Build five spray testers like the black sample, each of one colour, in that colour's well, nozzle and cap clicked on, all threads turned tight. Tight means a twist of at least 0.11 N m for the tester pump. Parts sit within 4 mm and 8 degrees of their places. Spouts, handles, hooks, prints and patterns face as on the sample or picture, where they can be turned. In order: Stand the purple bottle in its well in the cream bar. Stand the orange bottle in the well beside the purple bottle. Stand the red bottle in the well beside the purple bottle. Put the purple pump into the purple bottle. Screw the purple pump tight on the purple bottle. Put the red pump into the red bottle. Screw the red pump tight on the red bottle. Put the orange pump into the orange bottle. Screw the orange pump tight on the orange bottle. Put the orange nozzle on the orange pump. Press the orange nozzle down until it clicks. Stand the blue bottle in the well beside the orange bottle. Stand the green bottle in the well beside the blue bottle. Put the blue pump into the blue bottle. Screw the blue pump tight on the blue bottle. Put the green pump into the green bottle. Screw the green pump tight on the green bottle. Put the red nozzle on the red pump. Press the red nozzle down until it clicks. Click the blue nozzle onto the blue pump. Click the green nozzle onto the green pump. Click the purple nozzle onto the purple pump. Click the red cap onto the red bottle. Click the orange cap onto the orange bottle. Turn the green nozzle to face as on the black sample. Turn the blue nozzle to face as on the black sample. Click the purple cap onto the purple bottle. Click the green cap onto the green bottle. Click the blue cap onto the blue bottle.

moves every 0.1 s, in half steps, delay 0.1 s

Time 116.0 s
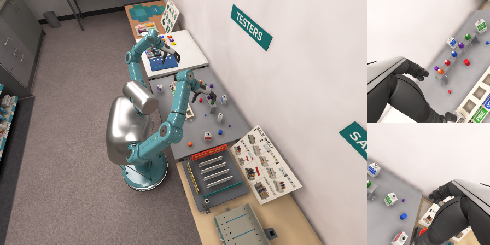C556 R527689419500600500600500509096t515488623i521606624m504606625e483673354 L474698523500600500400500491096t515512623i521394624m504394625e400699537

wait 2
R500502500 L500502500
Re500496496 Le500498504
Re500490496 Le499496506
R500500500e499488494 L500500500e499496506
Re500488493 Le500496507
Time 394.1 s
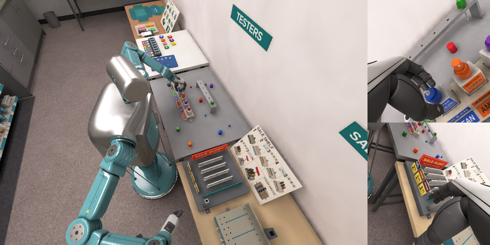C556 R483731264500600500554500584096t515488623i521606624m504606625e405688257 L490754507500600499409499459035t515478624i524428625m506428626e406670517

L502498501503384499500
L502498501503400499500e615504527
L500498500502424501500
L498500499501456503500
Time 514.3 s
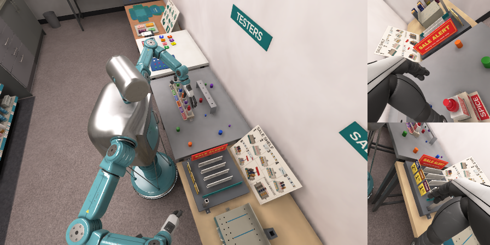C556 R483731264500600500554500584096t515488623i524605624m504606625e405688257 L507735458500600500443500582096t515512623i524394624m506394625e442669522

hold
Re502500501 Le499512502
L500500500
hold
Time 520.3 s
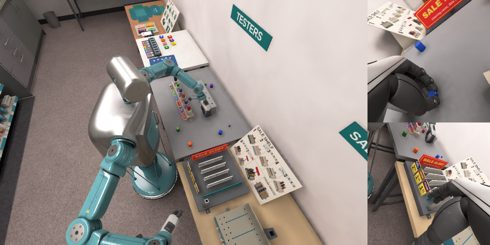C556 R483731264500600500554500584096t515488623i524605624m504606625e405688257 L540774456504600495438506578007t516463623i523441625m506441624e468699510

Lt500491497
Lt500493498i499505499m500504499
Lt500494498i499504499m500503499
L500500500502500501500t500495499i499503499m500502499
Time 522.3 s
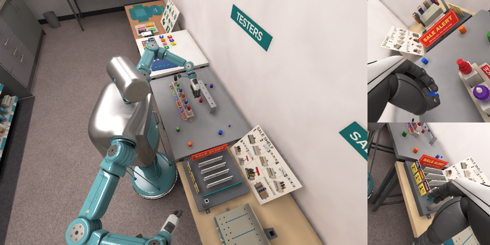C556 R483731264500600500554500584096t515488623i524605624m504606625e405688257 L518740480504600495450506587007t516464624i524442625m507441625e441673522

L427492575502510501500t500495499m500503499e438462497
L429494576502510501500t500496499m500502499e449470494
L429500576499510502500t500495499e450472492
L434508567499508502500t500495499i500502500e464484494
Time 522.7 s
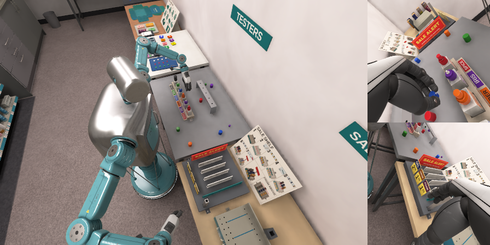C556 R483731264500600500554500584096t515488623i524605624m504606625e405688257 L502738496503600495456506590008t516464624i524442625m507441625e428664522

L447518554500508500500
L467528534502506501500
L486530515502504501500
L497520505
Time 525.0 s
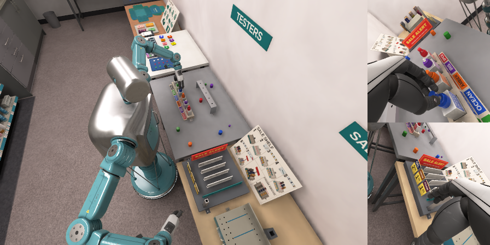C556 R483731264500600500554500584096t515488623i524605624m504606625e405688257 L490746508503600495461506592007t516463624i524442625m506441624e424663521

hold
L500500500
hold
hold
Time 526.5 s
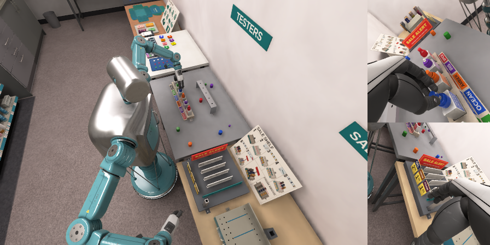C556 R483731264500600500554500584096t515488623i524605624m504606625e405688257 L490745508503600495461506592008t516464624i524442625m506441625e424663521

hold
Lt500503500i500501500m500498500
Lt501502499i500501500
Li500501500
Lt501502500i500500499m501498500
Lt500505500m500497500
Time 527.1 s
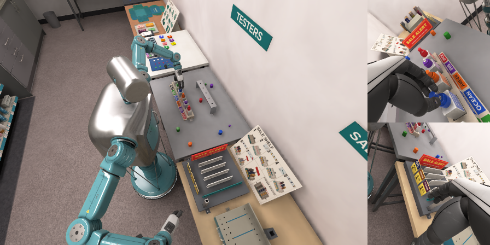C556 R483731264500600500554500584096t515488623i524605624m504606625e405688257 L490745508503600495461506592011t516466623i524442625m506439625e424663521

Lt500507501m500498500
Lt499503501i500500501
Lt499500501i500500501m499500500
Lt499498500
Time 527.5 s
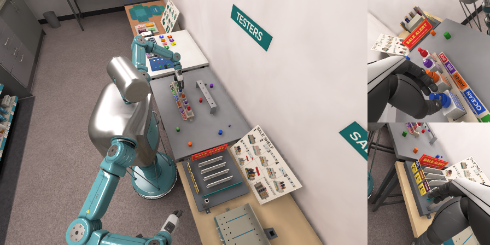C556 R483731264500600500554500584096t515488623i524605624m504606625e405688257 L490745508503600495461506592018t516472624i524442625m506437625e424663521

hold
Lm499500500
hold
hold
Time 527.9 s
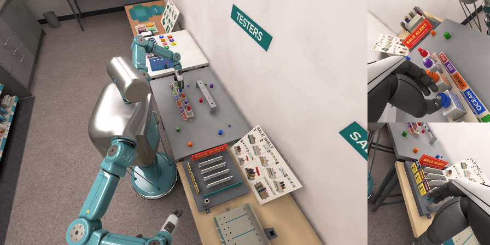C556 R483731264500600500554500584096t515488623i524605624m504606625e405688257 L490745508503600495461506592016t515470624i524442626m505437625e424663521

hold
hold
hold
hold
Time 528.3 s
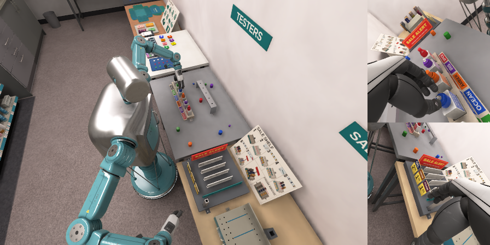C556 R483731264500600500554500584096t515488623i524605624m504606625e405688257 L490745508503600495461506592015t515470624i524442626m504437625e424663521

hold
hold
hold
hold
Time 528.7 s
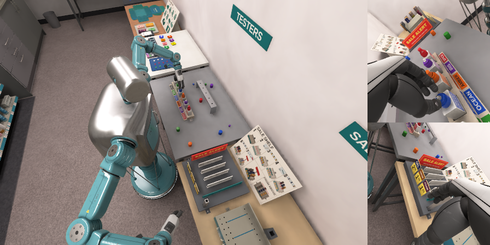C556 R483731264500600500554500584096t515488623i524605624m504606625e405688257 L490745508503600495461506592015t515470624i524442626m504437625e424663521

hold
hold
hold
hold
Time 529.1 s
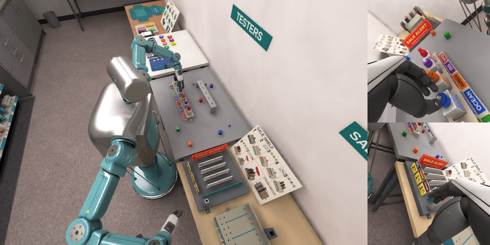C556 R483731264500600500554500584096t515488623i524605624m504606625e405688257 L490745508503600495461506592015t515470624i524442626m504437625e424663521

hold
Li500498500
L500496500t500505500i500490500m502495500
L501490503t500511500i500484500m502489500
L510484514502498501500
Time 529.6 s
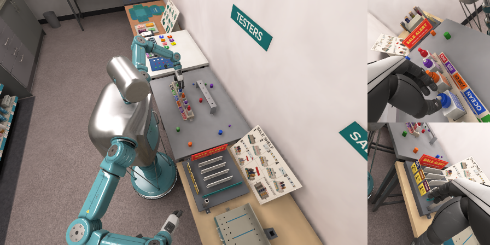C556 R483731264500600500554500584096t515488623i524605624m504606625e405688257 L490745508503600495461506592021t515472624i524437625m505434625e424663521

L521484530502494501500
L536490548502492501500
L547496565502490501500
L555500577503488502500
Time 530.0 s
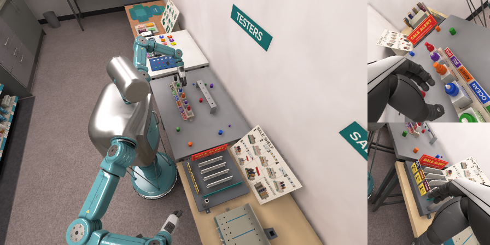C556 R483731264500600500554500584096t515488623i524605624m504606625e405688257 L496742516502600496457504590039t515480624i524426626m506426625e426664522

L559502582504488500500
L561506583504488500500
L561512583503488502500
L555520575503488502500
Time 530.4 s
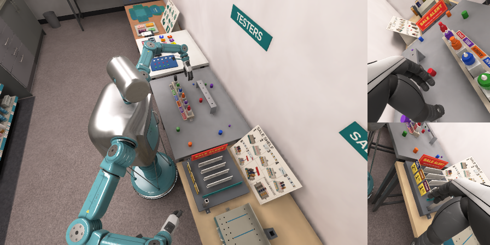C556 R483731264500600500554500584096t515488623i524605624m504606625e405688257 L508743533501600498449502586040t515480624i524426626m506426625e439673522

L544528561503490502500
L529530540504492500500
L515530521504494500500
L505520510
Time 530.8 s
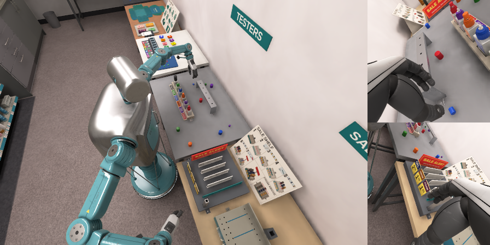C556 R483731264500600500554500584096t515488623i524605624m504606625e405688257 L516748544500600499443501582040t515480624i524426626m506426625e458683518

hold
hold
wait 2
Lt500504501i499495501m500504498
Lt500513502i497485502m499517487
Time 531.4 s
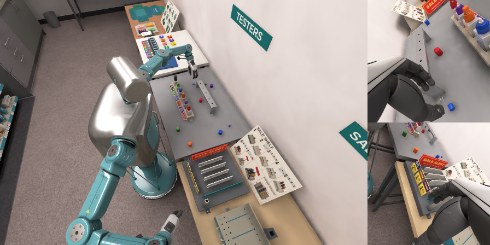C556 R483731264500600500554500584096t515488623i524605624m504606625e405688257 L517750545500600500443500582040t515480624i524426626m506426625e460685517

Lt500524501i496476500m499529467
Lt500526498i495475497m500525458
Lt500519497i494483496m501513464
Lm501503484
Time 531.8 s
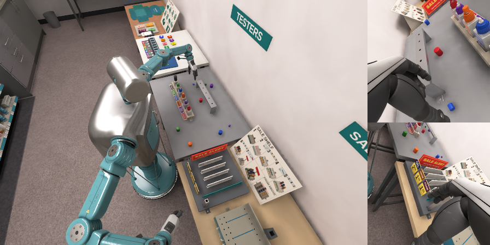C556 R483731264500600500554500584096t515488623i524605624m504606625e405688257 L517750545500600500443500582059t515502626i520403626m505454595e460685517

Lm500501494
Lm500500497
Lt500501500
hold
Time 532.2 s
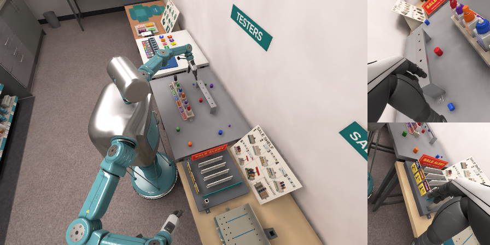C556 R483731264500600500554500584096t515488623i524605624m504606625e405688257 L517750545500600500443500582071t515512623i515395624m506457576e460685517

Lm500500499
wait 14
L500500500499498502500t500498501i500502501
L501496503498490503500t500492502i500513502
L500494507494478506500t500487501i500518502
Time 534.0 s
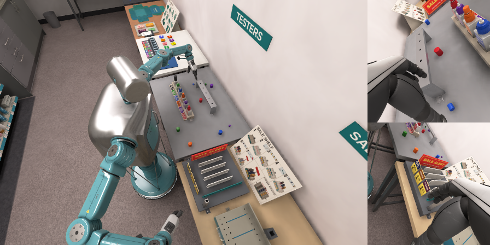C556 R483731264500600500554500584096t515488623i524605624m504606625e405688257 L517750545499600500441500581070t515511623i515395624m506457574e460685517

L499496513490464508500t500488501
L501502517488454511500t500490500i500510500
L500512519484446514500t500490500i500511500
L499518516483442513500t500490500i500511500
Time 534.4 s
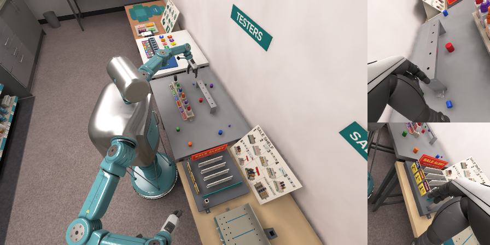C556 R483731264500600500554500584096t515488623i524605624m504606625e405688257 L516750548493599491421500561047t515497625i516414626m506457574e460685517

L498522515482442510500t500490500i500511500
L497522512479442508500t500490500i500505500
L497524508478440505500t500491500i500506500
L497524508479442503500t500491500
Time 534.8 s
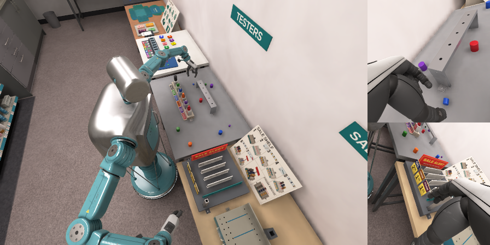C556 R483731264500600500554500584096t515488623i524605624m504606625e405688257 L516754550494596473403500522029t515485625i516425626m506457574e456687518

L497520505483450501500t500500499i500505499
L497516505485460498500t500495499i500509498m500500497
L498516503487464499500t500500499i500501500m500499500
L499514502489468498500t500495500i500502500m500499500
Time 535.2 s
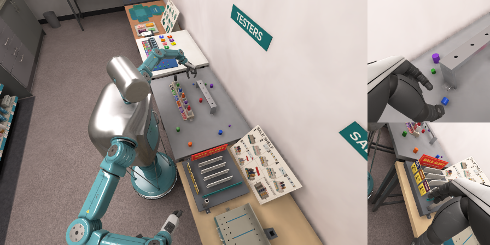C556 R483731264500600500554500584096t515488623i524605624m504606625e405688257 L516758550505592460401500487020t515479624i516433625m506457573e448685520

L497512501492474497500t500499501i500496501m500500502
L496510502492476497500
L497510501492478497500
L497510501492478497500i499499500
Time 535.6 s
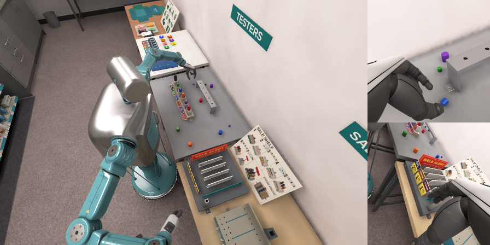C556 R483731264500600500554500584096t515488623i524605624m504606625e405688257 L516761550515589456405500468020t515478625i516430626m506457574e442685521

L497512501490474496500
L496516502488466493500
L494516501488464493500
L494512501492470495500e462518497
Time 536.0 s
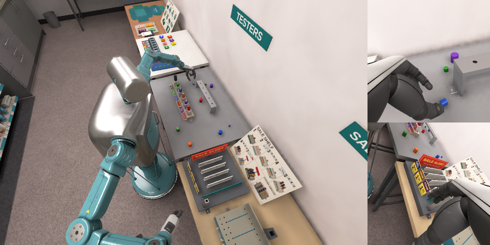C556 R483731264500600500554500584096t515488623i524605624m504606625e405688257 L516763550528584454414500449020t515478625i515429625m506457574e436687521

L497508501494480494500
L499504502498490496500
hold
hold
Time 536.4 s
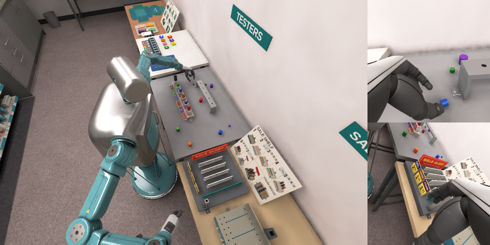C556 R483731264500600500554500584096t515488623i524605624m504606625e405688257 L515765551536582455421500438020t515478625i515429625m506457574e430690521

L499502502495500497500
L498502503492500495500
L496506507486500489500e499546487
L496508507482502487500e504560482
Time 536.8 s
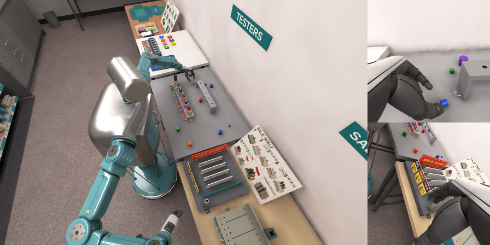C556 R483731264500600500554500584096t515488623i524605624m504606625e405688257 L515765551538579452421500438020t515478625i515429625m506457574e431691520

L498508503484502488500e508552479
L499504502490500494500e509530489
L497502501495500497500
hold
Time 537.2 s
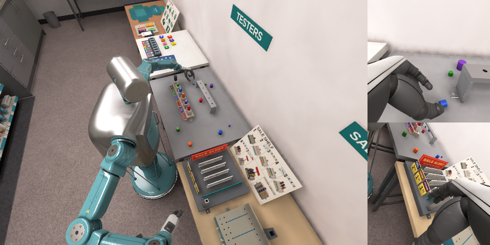C556 R483731264500600500554500584096t515488623i524605624m504606625e405688257 L515766552543571444421500439020t515478625i515429625m506457574e432702517

L500500500
hold
L501504498t500495500i500503500
L508516491t500493500i500505500
L514528481t500493500i500505500e506528487
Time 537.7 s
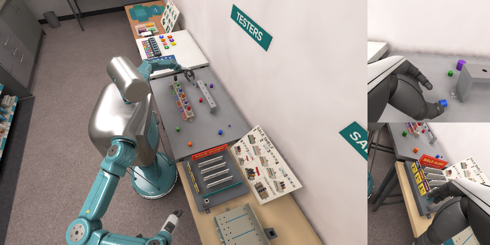C556 R483731264500600500554500584096t515488623i524605624m504606625e405688257 L515766551543570444421500439019t515477625i515430625m506457574e432702517

L518534478502500501500t500494500i500506500e508536484
L517534480t500494500i500506500e509534482
L510526488t500494500i501506500
L503514495t500494500i501506500
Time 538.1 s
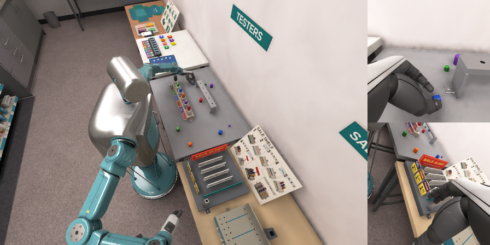C556 R483731264500600500554500584096t515488623i524605624m504606625e405688257 L518773547543571444421500439008t515469625i515436626m506457574e434709514

Lt500494499i501506500
Lt500496499i500503499
L500504500t500493497i501507497m500500498
Lt500491497i501509497m500500497
